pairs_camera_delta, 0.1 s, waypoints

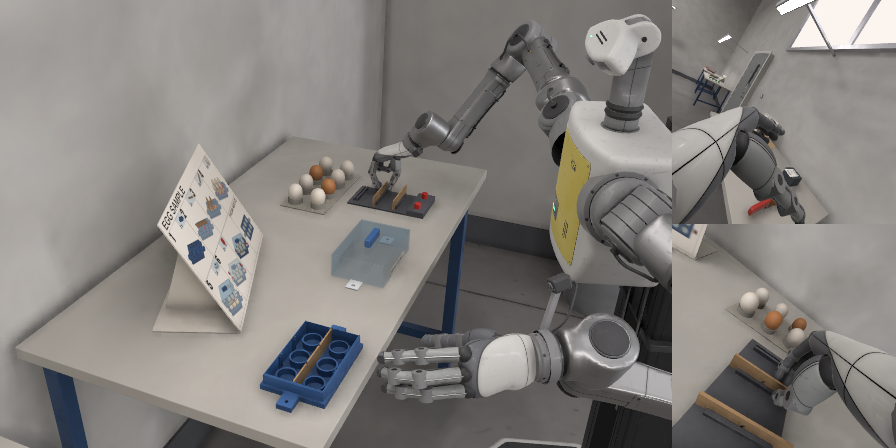R 140 -114 2070, -9 86 51, -91 -27 30, 14, tips 16 35 134, 26 65 135, 7 66 136, -11 44 71. L 94 158 881, -85 0 52, 52 -15 84, 104, tips 9 10 133, 25 -112 135, 7 -113 135, -11 -113 131. Base. Camera 936, 1 -88 -48

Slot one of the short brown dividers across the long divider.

R: position x=+0 y=+0 z=+0 rotation rx=+0.0 ry=-0.5 rz=-0.2 grip=-10 thumb thumb_x=+1 thumb_y=+5 thumb_z=+0 index index_x=+0 index_y=-4 index_z=+0 middle middle_x=+0 middle_y=-6 middle_z=+0 ring ring_x=+0 ring_y=+0 ring_z=-1 | L: position x=+0 y=+0 z=+0 middle middle_x=+0 middle_y=+0 middle_z=+0 | base forward=+0 left=+1 turn_left=+0.0
